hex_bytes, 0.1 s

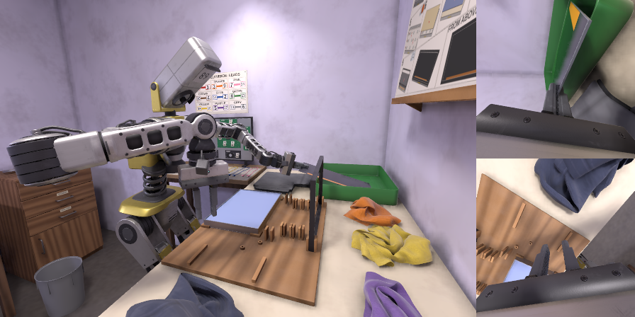R -87 238 530, 0 100 0, -93 0 -37, 26. L 332 289 1145, 97 25 4, -26 96 10, 2. Base. Camera 401, -1 20 98, 100 4 0

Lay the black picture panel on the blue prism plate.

800800800800800800C47800800800800800800FF9800800800
